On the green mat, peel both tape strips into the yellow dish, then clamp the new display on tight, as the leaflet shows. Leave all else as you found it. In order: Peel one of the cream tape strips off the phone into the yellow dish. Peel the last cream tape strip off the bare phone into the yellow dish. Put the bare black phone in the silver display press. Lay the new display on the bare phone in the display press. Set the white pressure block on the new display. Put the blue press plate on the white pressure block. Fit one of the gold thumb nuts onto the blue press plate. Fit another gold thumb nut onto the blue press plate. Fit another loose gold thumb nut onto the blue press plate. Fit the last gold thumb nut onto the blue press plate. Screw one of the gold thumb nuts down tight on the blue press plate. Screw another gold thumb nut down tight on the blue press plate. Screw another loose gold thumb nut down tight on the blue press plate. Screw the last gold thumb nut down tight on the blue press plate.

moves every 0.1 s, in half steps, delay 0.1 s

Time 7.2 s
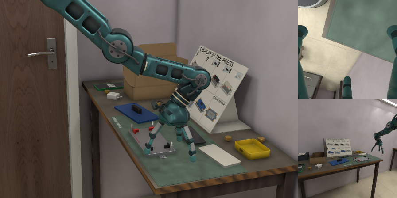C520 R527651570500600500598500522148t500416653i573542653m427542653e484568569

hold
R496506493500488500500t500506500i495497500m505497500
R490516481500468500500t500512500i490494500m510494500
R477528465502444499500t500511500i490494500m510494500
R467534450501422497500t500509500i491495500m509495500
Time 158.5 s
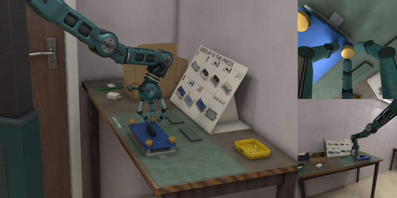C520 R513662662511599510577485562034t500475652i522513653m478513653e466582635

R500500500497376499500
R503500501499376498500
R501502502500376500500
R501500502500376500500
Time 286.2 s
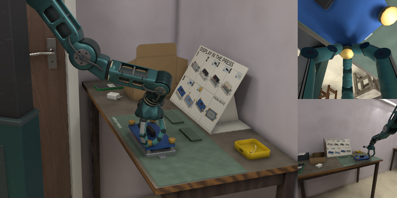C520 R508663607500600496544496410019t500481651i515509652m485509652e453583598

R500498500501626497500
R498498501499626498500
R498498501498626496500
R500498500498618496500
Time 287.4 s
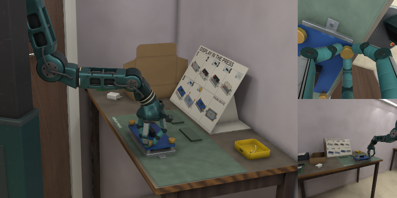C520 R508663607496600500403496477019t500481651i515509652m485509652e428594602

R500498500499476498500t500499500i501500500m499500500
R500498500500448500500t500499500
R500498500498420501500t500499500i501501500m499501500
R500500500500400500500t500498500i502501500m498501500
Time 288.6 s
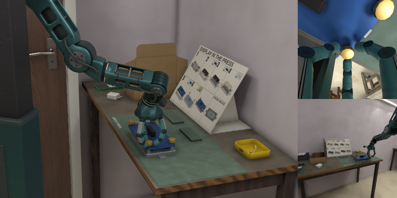C520 R508663607502600497551496414032t500475652i521512652m479512652e454583598

R499500498498374501500i501500500
R500500500498374501500
R500498500498376501500
R500498500497376499500
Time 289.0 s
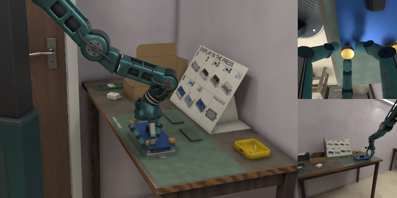C520 R508663607504600500599496487033t500475652i522512652m478512652e464575603

R500500500497376499500
R500500500497376499500
R500500500499376498500
R500500500499374498500
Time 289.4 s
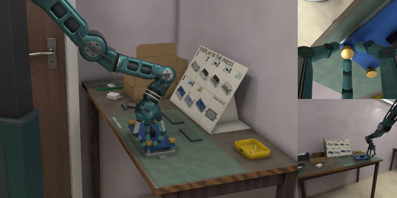C520 R508663607502600503564496577033t500475652i522513652m478512652e456581609

R500500500499376498500
R500500500499374498500
R500502500499376498500
R500500500499376498500
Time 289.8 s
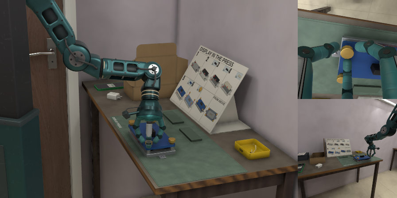C520 R508663607499600504480496598033t500475652i522513652m478512652e441589608

R500500500501374497500
R500500500501380497500
R500500500501392497500
R502500499503404496500
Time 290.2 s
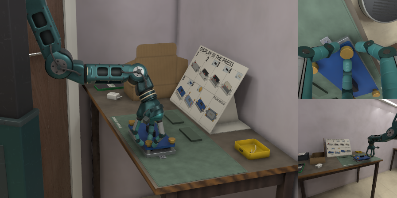C520 R508663607496600502417495556034t500475652i522513652m478512652e432593605

R503500501503436496500
R502498499501472497500
R500500500
hold
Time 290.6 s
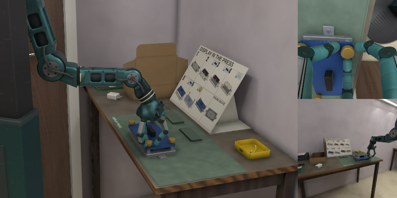C520 R509662607497600501401497511034t500475652i522513652m478512652e428594603

R498500501500502500500i499499500m501499500
R500500500500510500500t500506500i494497500m506496500
R500500500500520500500t500511500i490494500m510494500
R500500500500548500500t500511500m506496500
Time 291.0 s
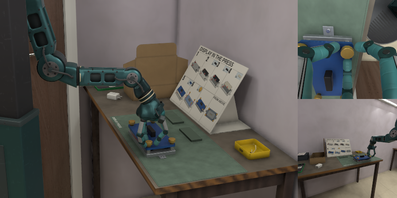C520 R508663607497600501401497516027t500478652i519511652m481511653e428594603

R498500501500578500500t500501499i496498498m504497498
R498502501501600502500t500505496i491495494m510494493
R498502501501612502500t500510493i486492490m516491490
R500500500498620501500t500514493i484491490m518489489
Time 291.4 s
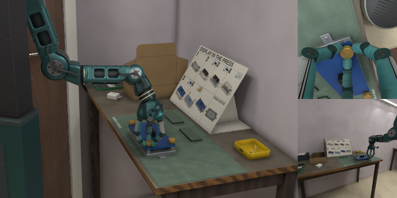C520 R508663607497600503426496567021t500480652i516509652m484509652e434592606

R500500500498624501500t500514493i484490490m518489489
R500498500500626500500
R500498500500624500500
R500498500501624502500m518489489
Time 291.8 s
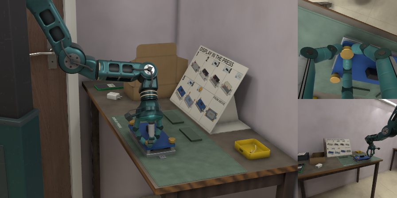C520 R508663607501600504506496600019t500481651i515509651m484509652e448586610

R500498500501624502500
R500498500499624503500
R500498500499624503500
R499498498500624500500
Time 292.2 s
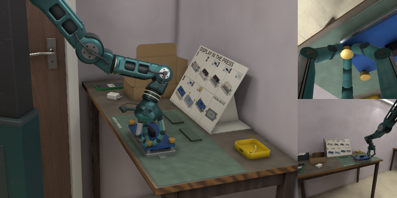C520 R508663607503600502575496567019t500481651i515509651m484509652e460579609

R499498498500626500500
R499498498500626500500
R499498498502624499500
R499498498502622499500
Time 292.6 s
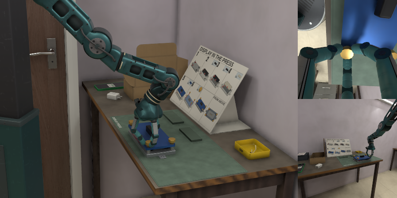C520 R509663607503600498596496472019t500481651i515509651m484509652e463576601

R499498498502624499500
R500498500502626499500
R500498500501624497500m517488489
R498498501499624498500m517488489
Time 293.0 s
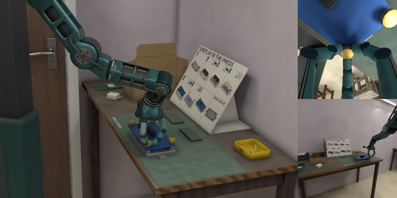C520 R509663607500600497538497407019t500481651i515509651m484509652e451585598

R498498501499624498500m517488489
R500498500499626498500i484490490m517488489
R497498499498626496500i484490490m517488489
R498498501498620496500i484490490m517488489
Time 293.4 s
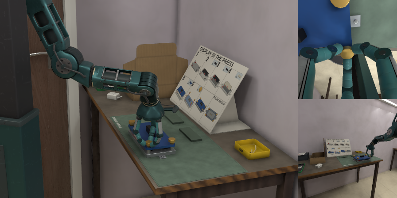C520 R508663607496600497452496413019t500481651i515509651m485509652e436592599

R500498500498610496500i484490490m517488489
R500498500498598496500i484490490m517488489
R500498500498568496500i484490491m517488490
R500498500498532496500i484490491m517488490
